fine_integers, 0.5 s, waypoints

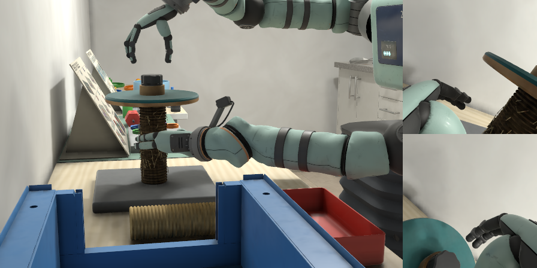R 632 -47 1096, 0 0 -100, 100 -8 0, 59, tips 13 4 105, 18 75 106, 4 76 106. L 619 29 932, 14 -97 -21, -99 -15 0, 80, tips 13 7 104, 18 -86 105, 3 -86 105. Base. Camera 707 1099 1152, -15 -97 -19, -99 16 -1
63186,-4673,109570,23107,21259,36,5938,1278,364,10475,1775,7541,10567,354,7583,10564,61896,2876,93242,14803,-12800,12025,7972,1315,667,10418,1774,-8574,10538,348,-8556,10514,0,0,0

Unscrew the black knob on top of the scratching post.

63177,-4612,108038,23101,21255,31,5849,1285,647,10474,1774,7441,10567,357,7521,10578,62087,1220,92932,14802,-12800,12025,7763,1315,467,10518,1773,-8532,10551,347,-8519,10516,-3,1,5
